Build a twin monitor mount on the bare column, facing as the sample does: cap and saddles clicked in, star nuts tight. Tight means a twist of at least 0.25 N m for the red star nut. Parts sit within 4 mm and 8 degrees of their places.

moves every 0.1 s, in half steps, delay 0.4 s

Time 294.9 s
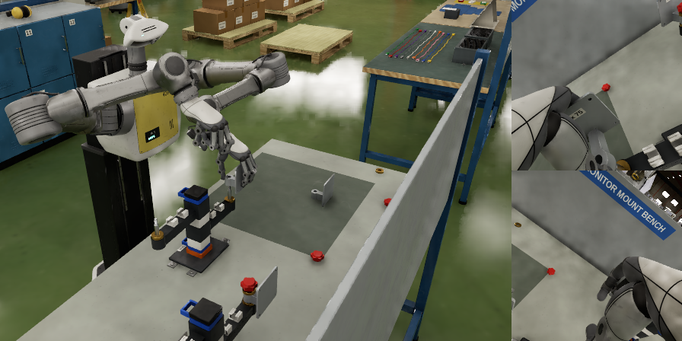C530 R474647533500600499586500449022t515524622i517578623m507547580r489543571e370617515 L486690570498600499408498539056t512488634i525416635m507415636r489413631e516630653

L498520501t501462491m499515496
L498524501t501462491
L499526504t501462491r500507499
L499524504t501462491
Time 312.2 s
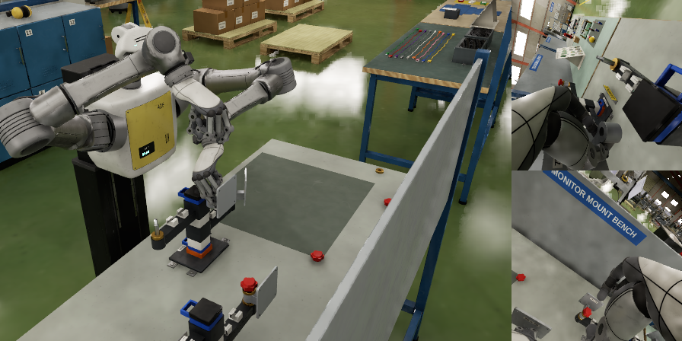C530 R475625504500600499586500449022t515524622i517578623m507547580r489543571e376610488 L473677519542587474548503587002t517462634i517434635m507451567r489453560e516626625

L425482450t504462480
L443492462t504463480
L461500474t504463480
L484500490t504463481i508537480
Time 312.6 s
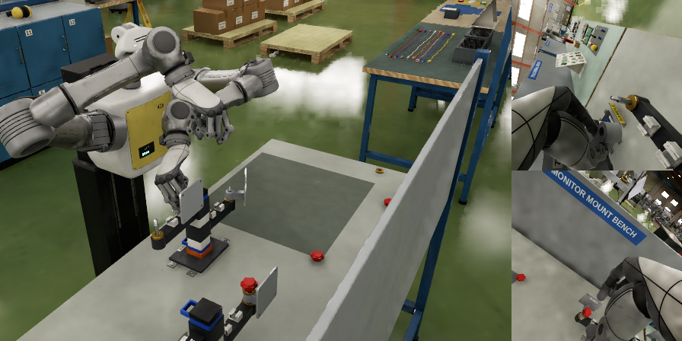C530 R475625504500600499586500449022t515524622i517578623m507547580r489543571e377610489 L452671504543587474549502587002t517462634i517434635m507451567r489453560e500621607

L496498501t504463481
Lt504463481
Lt504463481
Lt504463481
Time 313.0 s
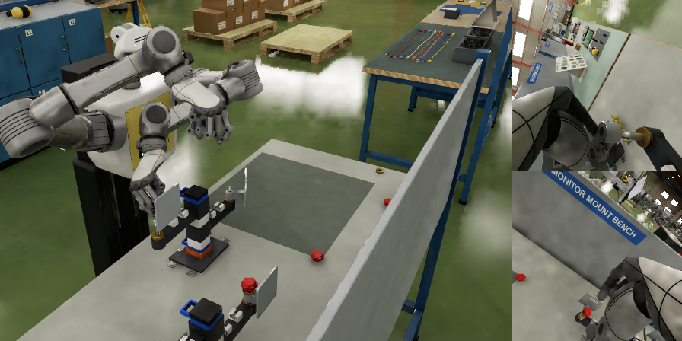C530 R475625504500600499586500449022t515524622i517578623m507547580r489543571e377610489 L443671498543587474549502587002t517461633i517434635m507451567r489453560e492621600

Lt504463481
L501496504t504463481
Lt504463481
Lt504463481
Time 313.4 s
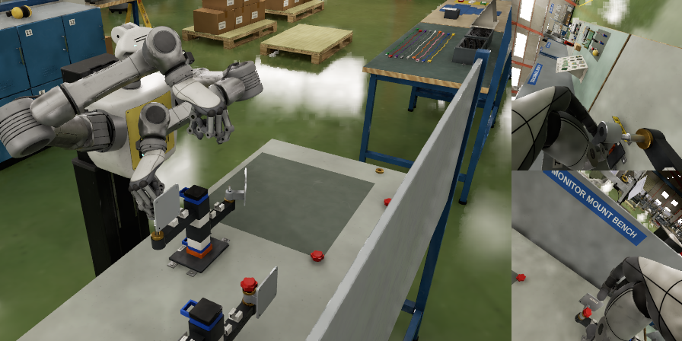C530 R476625504500600499586500449022t515524622i517578623m507547580r489543571e377610489 L443671498543586474549503587002t517462633i517434635m507451567r489453560e492621600

L499498504t504463481
Lt504463481
Lt504463481
L501498504500496498500t504463481
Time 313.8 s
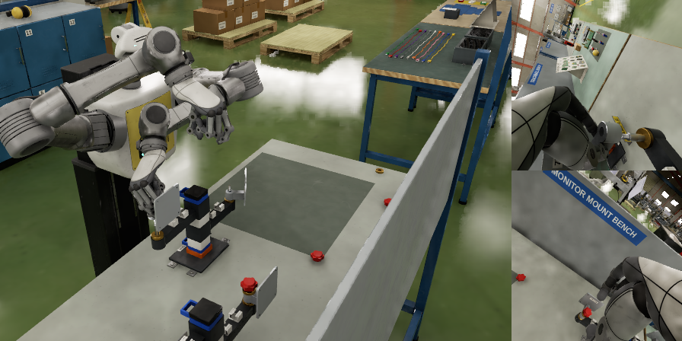C530 R476625504500600499586500449022t515524622i517578623m507547580r489543571e377610489 L444671498543586473549503587002t517462633i517434635m507451567r489453560e492621601

L505500505501490494500t504463481
L503504505501490494500t504463481
L499510504500496498500t504463481
L499514504t504463481
L499514504t504463481
L499516504t503463481
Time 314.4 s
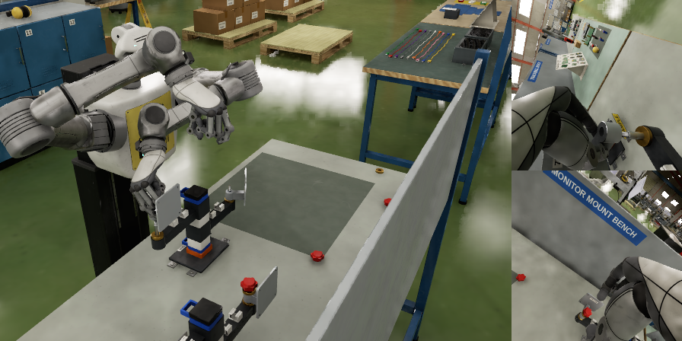C530 R476625504500600499586500449022t515524622i517578623m507547580r489543571e377610488 L444671498545586476546501589002t517462633i517434635m507451567r489453560e491621600

L499520504t503463481
L499522504t503463481
L499524504t503463481
L499524504t503463481
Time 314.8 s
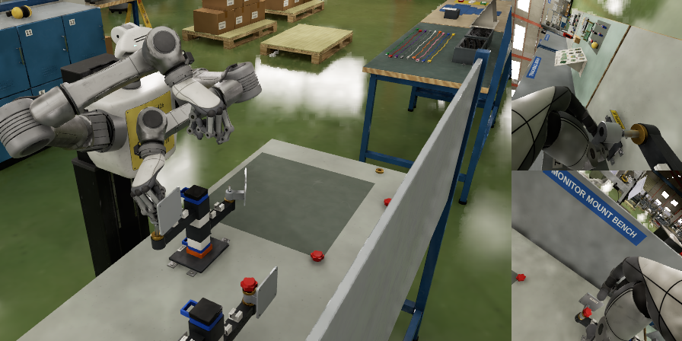C530 R476625504500600499586500449022t515524622i517578623m507547580r489543571e377610489 L445674498546586477544500590002t517462633i517434635m507451567r489453560e491622599

L499524504t503463481
L499518504t503463481
L499510504t503463481
L499504504t503463481e498498500
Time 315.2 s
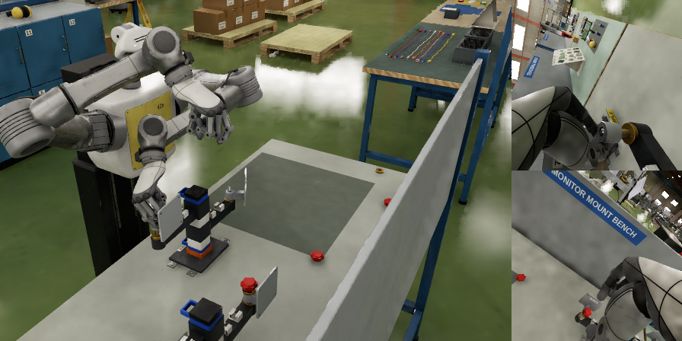C530 R475625504500600499586500449022t515524622i517578623m507547580r489543571e377610488 L445681498546586477544500590002t517462633i517434635m507451567r489453560e492627598

Lt503463481e496496499
Lt503463481
Lt503463481
Lt503466484i507534483
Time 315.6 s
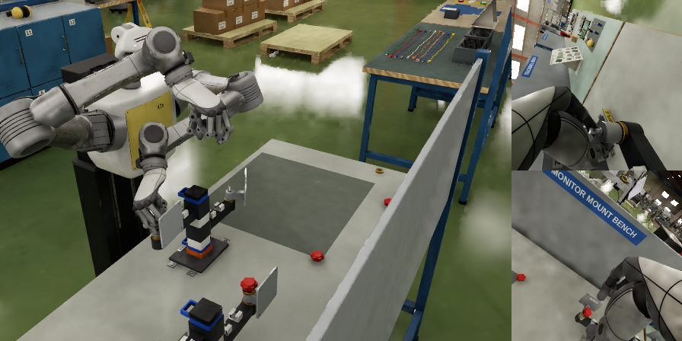C530 R475625504500600499586500449022t515524622i517578623m507547580r489543571e377610489 L445685498546586477544501590002t517462633i517434635m507451567r489453560e492628598

Lt501484494i503516494
Lt500501500i500500501
Li500499500
hold
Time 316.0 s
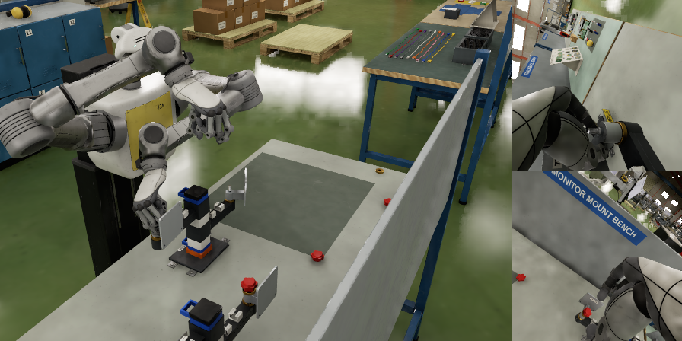C530 R475625504500600499586500449022t515524622i517578623m507547580r489543571e377610489 L445685498546585477544500590002t517462633i517434635m507451567r489453560e492628598

Lt500500499i500500499
Lt500501500i500499500
Lt499506500i500495500m500500502r500501502
Lt498512500i500489500r500502505
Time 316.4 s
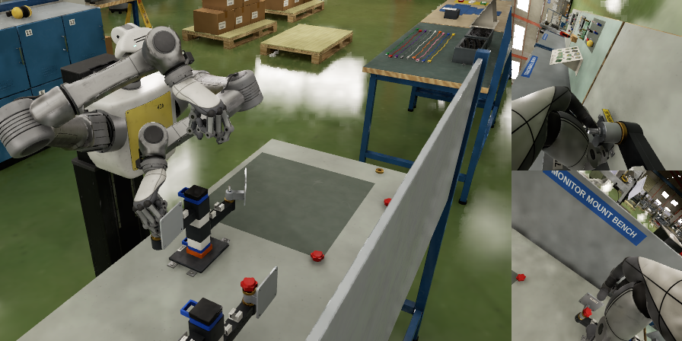C530 R475625504500600499586500449022t515524622i517578623m507547580r489543571e377610489 L445685498546586477544500590006t516464634i517432636m507451567r489453560e492628598

L499498504t498510500m500502507r500501506
Li499496500m500500506r500501506
Lm500500507r500501505
Li500502500m500500506r500502504
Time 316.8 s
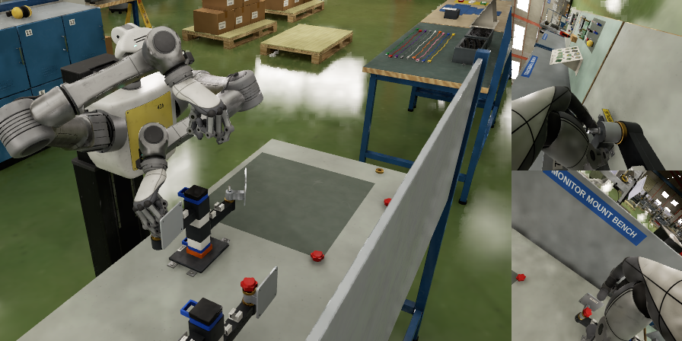C530 R475625504500600499586500449022t515524622i517578623m507547580r489543571e377610489 L445685498546585477544500590009t516466634i517430635m507451568r489453561e492628598

Lm500500502r500501503
Lm500500502
Lm500500502
Lm500500502
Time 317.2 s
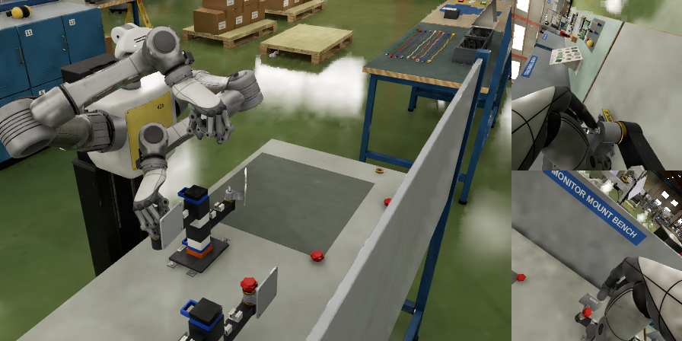C530 R475625504500600499586500449022t515524622i517578623m507547580r489543571e377610489 L445685499546585477544500590022t514476634i516422635m507452575r489455568e492628598

Lt500501500i500499500m500501501
R499480504 L499476504t501497500i500503500
R499456504 L501448504500498500500
R499430506 L506416512501492502500i500504500
R499410506 L512392521501484504500t501497500i500504500
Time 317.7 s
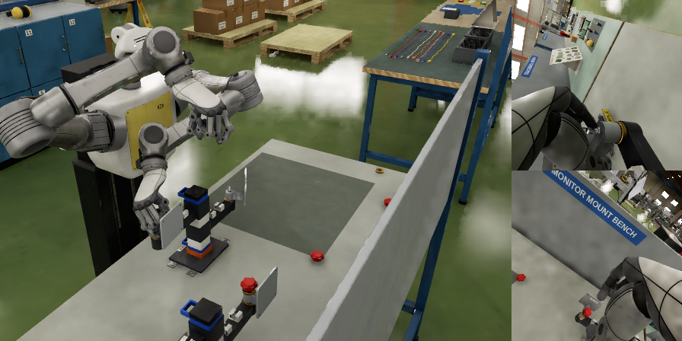C530 R475625504500600499586500449022t515524622i517578623m507547580r489543571e377610489 L445685499546585477544500590022t514476634i517423635m507453580r489456571e492628598

R499414506 L521390536503474507500e494430527
R499436504 L530402546502464509500i499504500e495432532
R500464502 L537424554504456511500t500497500
R500486502 L541446561503450513500i500502500
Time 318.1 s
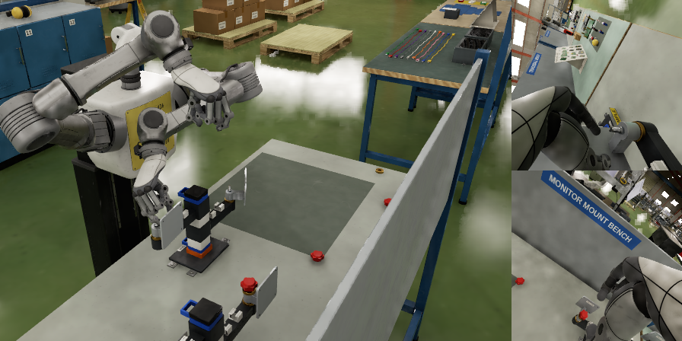C530 R475614504500600500586500449022t515524622i517578623m507547580r489543571e379607490 L446672500546586479540500591017t515473634i517426635m507453580r489456571e491622600

L544466566503448513500t500496500i501505499
L548480569501446515500t500502500i500500501
L548494569499446514500t500501500i499500500
L549504571499444514500t500500501i500498500e521484534
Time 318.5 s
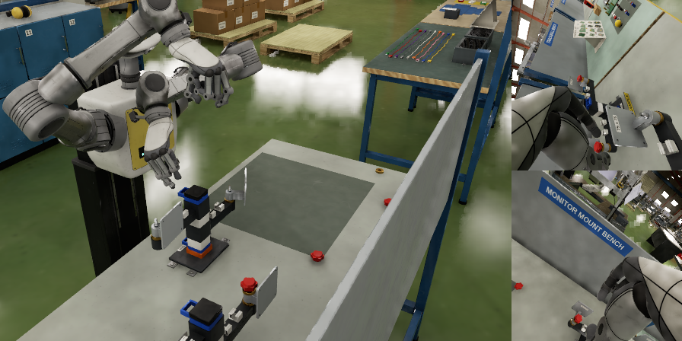C530 R475602504500600500586500449022t515524622i517578623m507547580r489543571e384602493 L453653511543590493513501599012t515470634i516430635m507453580r489456571e491608607

L549512571497444512500e523486534
L548518569495446511500i500499500e527494535
L547524571493446513500
L549528571493446511500
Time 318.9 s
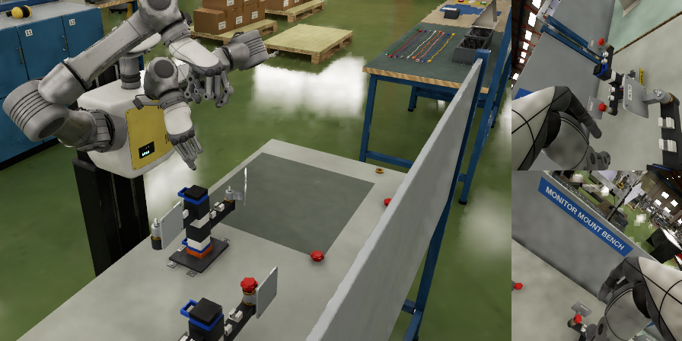C530 R476602504500600499586500449022t515524622i517578623m507547580r489543571e384602493 L462650525532594508473501596011t515470634i516431635m507453580r489456571e496602615

L549532571493446511500
L547538571491446510500
L547542571490446508500
L545544570490448506500
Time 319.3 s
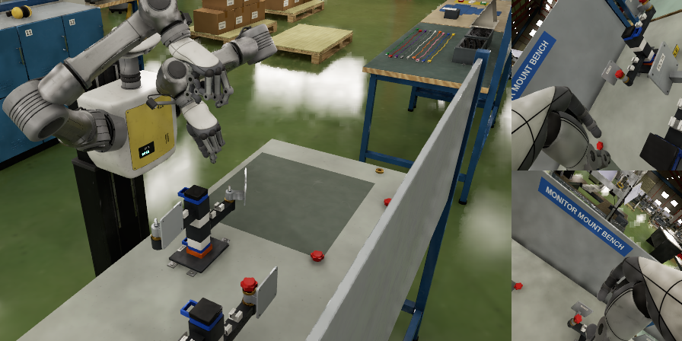C530 R476602504500600499586500449022t515524622i517578623m507547580r489543571e384602493 L474655542516598513433501575010t515469635i517430635m507453580r489456571e504601626

L545548570488448506500e523502540
L543552572489448504500e510484543
L540554567489452502500e512494536
L535552560489458502500e518512527
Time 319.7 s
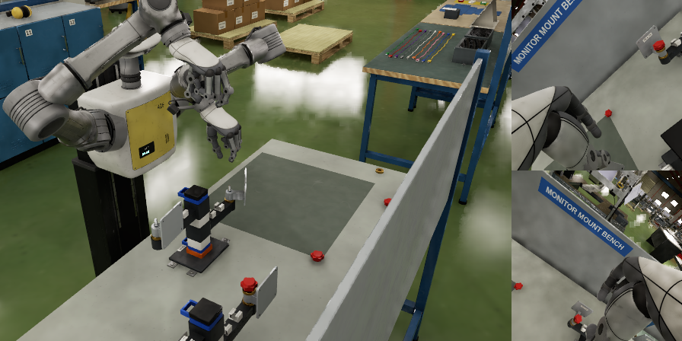C530 R476602504500600499586500449022t515524622i517578623m507547580r489543571e384602493 L483663557505599509410500543010t515469635i517430635m507453580r489456571e511603635

L528548546492466500500
L519542533496476501500
L510528521498486500500
hold
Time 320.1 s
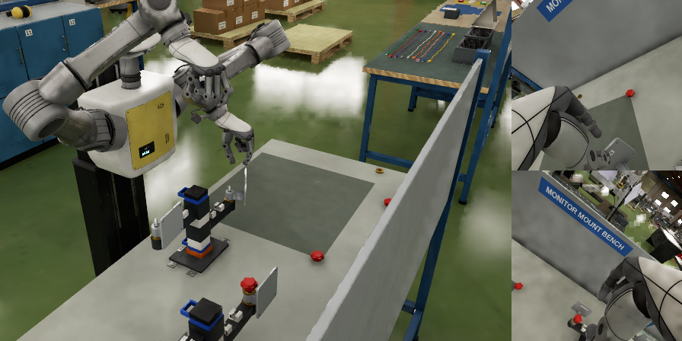C530 R475602504500600499586500449022t515524622i517578623m507547580r489543571e384602493 L491674569501600502401501512010t515469635i517430635m507453580r489456571e513601642

hold
hold
L500512502500500502500
L502524500
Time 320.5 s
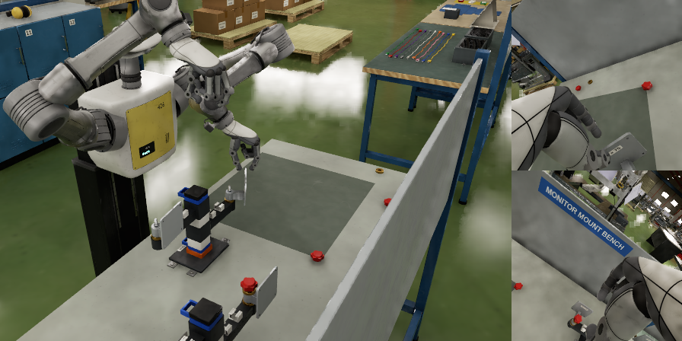C530 R476602504500600499586500449022t515524622i517578623m507547580r489543571e384602493 L495681575501600498400501496010t515469635i517430635m507453580r489456571e517605645

L502526500
L500522502
L497516503
L497508503
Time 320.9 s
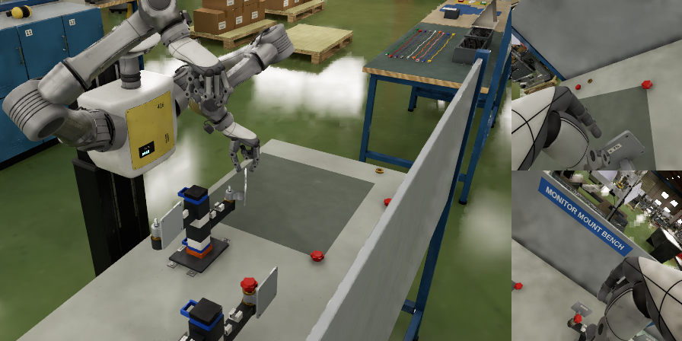C530 R475602504500600499586500449022t515524622i517578623m507547580r489543571e384602493 L495683575500600498400500496010t515469635i517430635m507453580r489456571e517606645

L499504504
hold
hold
hold
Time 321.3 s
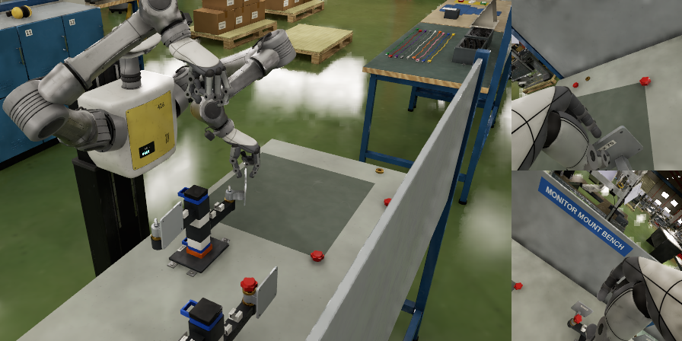C530 R475602504500600499586500449022t515524622i517578623m507547580r489543571e384602493 L495688575500600498400500496010t515469635i517430635m507453580r489456571e518609643

Lt501495499i500503500
Lt501494499i500504500
Lt501494500i500504500
Li500504500
Lt500497500i500504500
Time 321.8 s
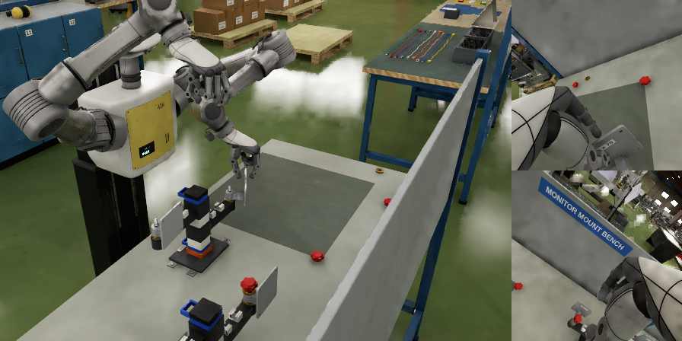C530 R475602504500600499586500449022t515524622i517578623m507547580r489543571e384602493 L495688575500600498400500496009t516468635i517431635m507453580r489456571e518609643

Lt501496500i501505500
Lt501496500i501505500
Lt501496500i501505500
Lt501496500i501505500
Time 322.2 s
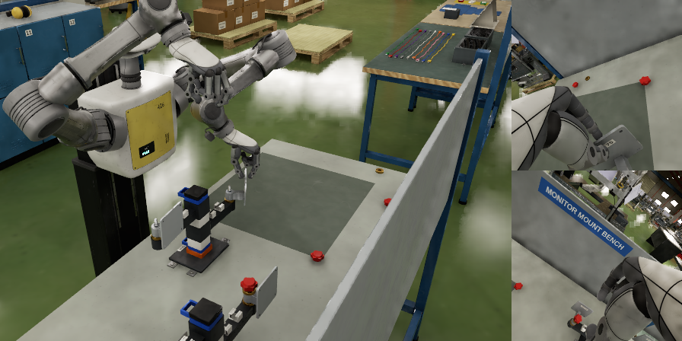C530 R475602504500600499586500449022t515524622i517578623m507547580r489543571e384602493 L495688575500600498400500496001t516462634i517436635m507453580r489456571e518609643

Lt501494498i501507498
Lt502478491i504522490m500500497r500500497
Lt505465481i507534479
Lt505461478i508537476m500500496r500500497
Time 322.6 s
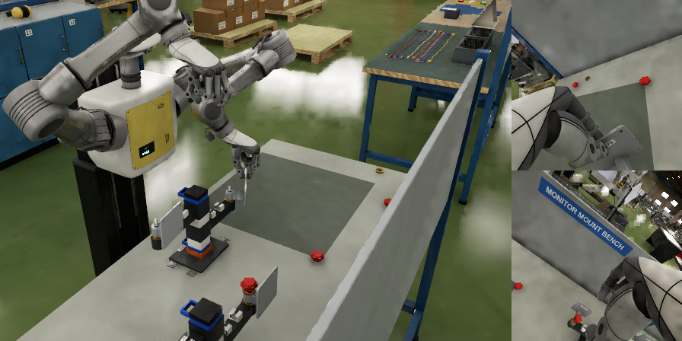C530 R475602504500600499586500449022t515524622i517578623m507547580r489543571e384602493 L495688575500600498400500496000t517458635i518440636m507453580r489456571e518609643

Lt505461478i508537477m500500497r500500497
Lt505462479m500500497r500500497
Lt505462478m500500497r500500497
Lt505462478i508538476m500500497r500499497
L498498501500504500500t505462478m500500497r500499497
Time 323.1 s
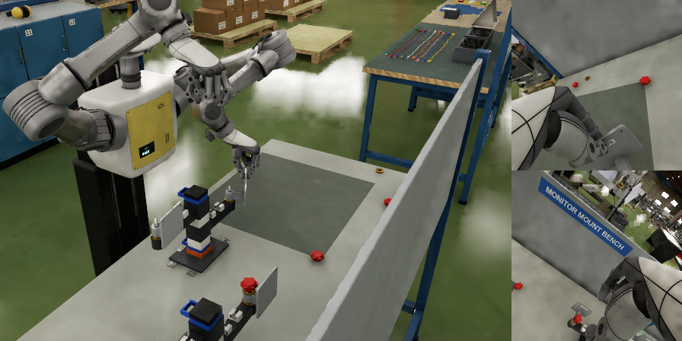C530 R476602504500600499586500449022t515524622i517578623m507547580r489543571e384602493 L495688575500600498400500496000t518456634i518443635m507453577r489456568e518609643

L499498498500512500500t505462478m500500497r500499497
L499498496498516500500t505462479m500500497
L499496498498518500500t505462479m500499497r500499498
L497498497498518500500t505462479
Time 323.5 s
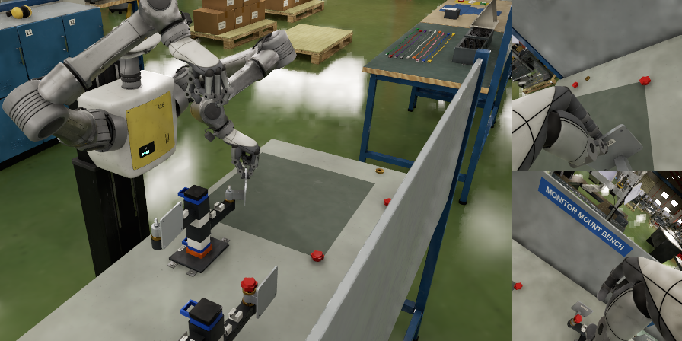C530 R475602504500600499586500449022t515524622i517578623m507547580r489543571e384602493 L495688575500600498400500496000t518456634i518442635m507453573r489456564e518609643

L497498495498518500500t505462479m500499499r500499499
L499498496500518500500t505462479m500499499
L499498496500516502500t505462479
L497498495498516501500t505462479
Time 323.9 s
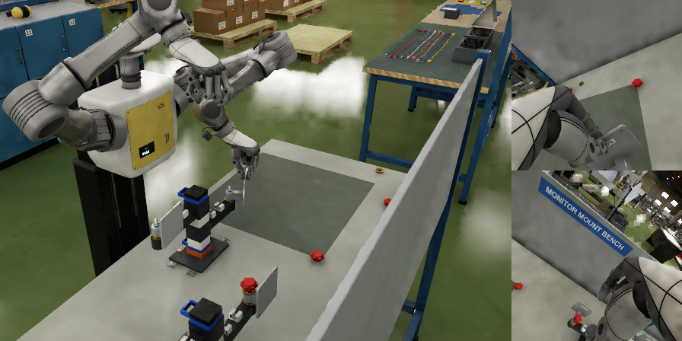C530 R476602504500600499586500449022t515524622i517578623m507547580r489543571e384602493 L495688574500600498400500507000t518456634i518442635m507453569r489455561e519610644

L497498497498518500500t504462479
L499498498498518500500t504462479
L499498496498518500500t504462479
L499498496500518500500t504462479
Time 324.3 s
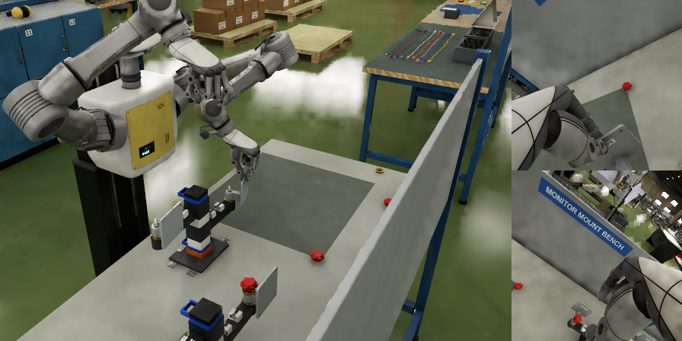C530 R475602504500600499586500449022t515524622i517578623m507547580r489543571e384602493 L495688572500600497402500520000t518456634i518442635m507451568r489454560e521612646

L499498496500516500500t504462479
L499498498498512500500t504462479
Lt504462479
Lt504462479
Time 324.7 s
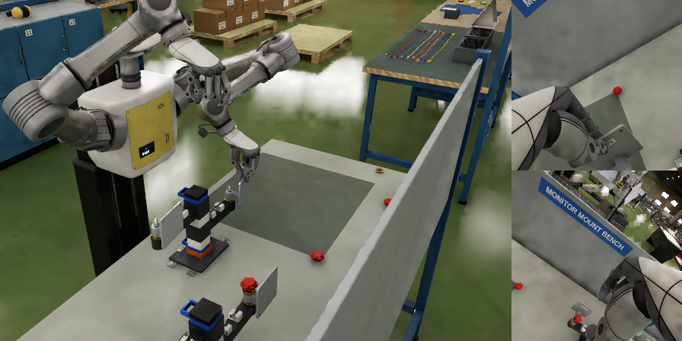C530 R475602504500600499586500449022t515524622i517578623m507547580r489543571e384602493 L494688570500600497406501535000t518456634i518442635m507451568r489454560e523614649

Lt504462479
Lt504462479
Lt502480492i504521491
Lt500501500i500501500
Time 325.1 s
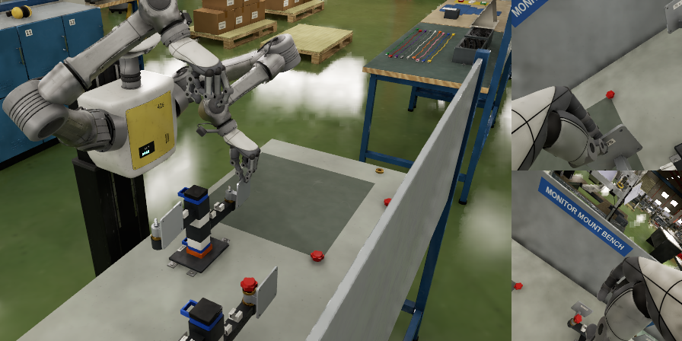C530 R475602504500600499586500449022t515524622i517578623m507547580r489543571e384602493 L494688569500600496409501542000t518456634i518443635m507451568r489454560e523615650

Li500499500
hold
Lt500499499i500499499
Lt500500499
Lt500504500i500495500m500500501r500500501
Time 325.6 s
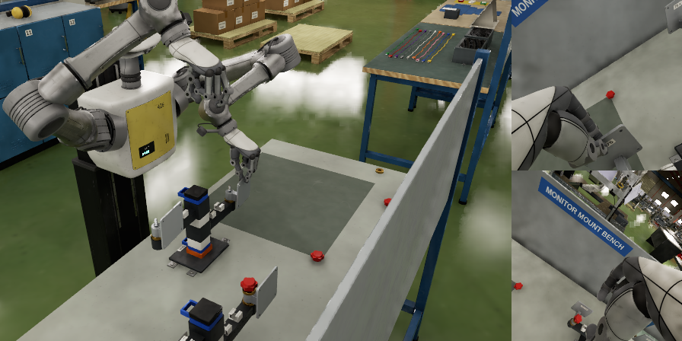C530 R475602504500600499586500449022t515524622i517578623m507547580r489543571e384602493 L494688569500600496409501541000t517458634i517441636m507451568r489454560e523615651

Lt499509500i499490500m500500502r500502505
Lt499510500m500502507r500501506
Lt499506500m500503507r500501506
Lm500501507r500501506
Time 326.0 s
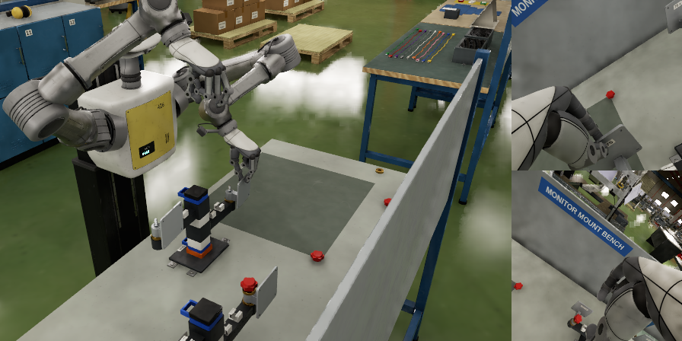C530 R476602504500600499586500449022t515524622i517578623m507547580r489543571e384602493 L494688569500600496409501541000t517460634i518439635m507451568r489454560e523615651

Lm499499504
Lm499499504r500501503
hold
Lm500500502
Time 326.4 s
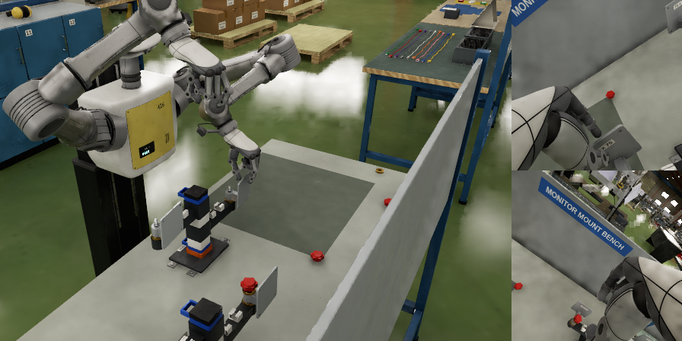C530 R475602504500600499586500449022t515524622i517578623m507547580r489543571e384602493 L494688569500600496409501541010t515468634i517430635m507454576r489456568e523615651

hold
Lm500500501
Lt500501501i500498501
Lt498510502i498488502
Lt496524502i499473502
Lt495534499i500465499
Lt495531497i501472497
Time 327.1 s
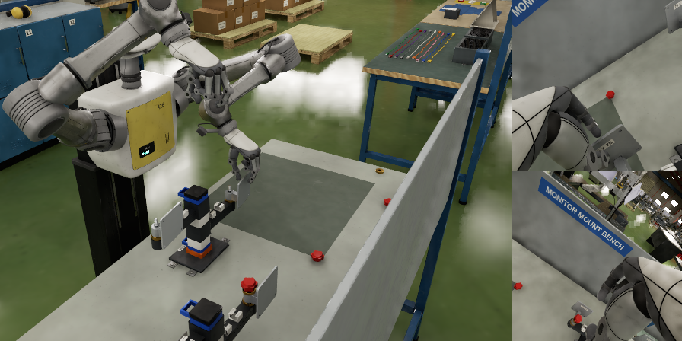C530 R475602504500600499586500449022t515524622i517578623m507547580r489543571e384602493 L494688569500600496409501541011t515469634i517430635m507453580r489457571e523615651

hold
hold
hold
hold
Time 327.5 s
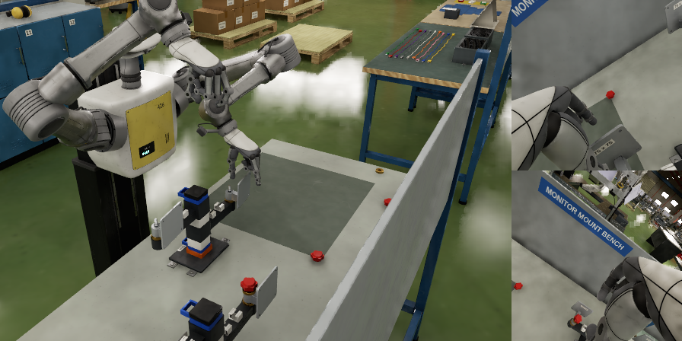C530 R475602504500600499586500449022t515524622i517578623m507547580r489543571e384602493 L494688569500600496409501541063t510502635i516393636m506453580r489457571e523615651

L515480514t501495501i500503501
L535466527t502491501i500507501
L563472547500500502500t502489501i500510501e513492587
L586488565t502490500i500510500
L598502574t502491498i500509499
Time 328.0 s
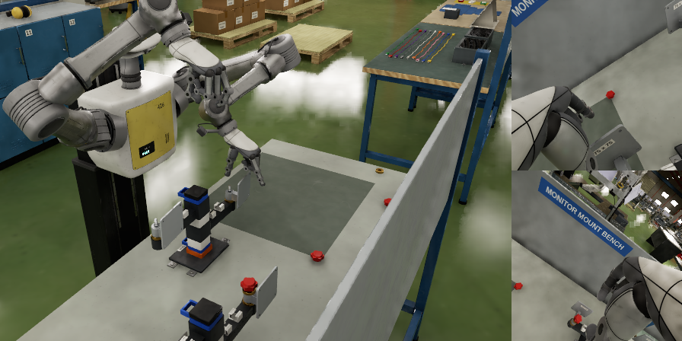C530 R475602504500600499586500449022t515524622i517578623m507547580r489543571e384602493 L494688569500600496409501541073t509510633i516388634m506453580r489457571e523615651

L598512572502500499500t502491496i500510496
L597518570t502491493i499510493e503528601
L595520569t503490490i500510490e496528598
L594524571500498500500t502490492i500509492e491530592
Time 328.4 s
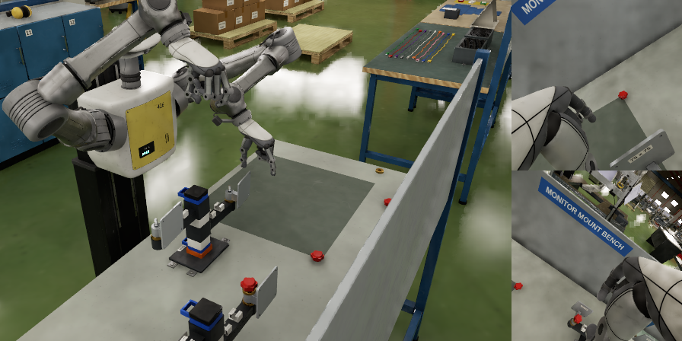C530 R475602504500600499586500449022t515524622i517578623m507547580r489543571e384602493 L507683578499600496409501541055t511498634i517399636m506453580r489457571e526613669

L596526572t502492496i501506497e488530579
L597528570t500495501i501506500m500500499r500500499e487530573
L595528569500498498500t499505503i500499499m501500500r500500501e486526562
L593532569t500503499i500501499m500500501e485524554
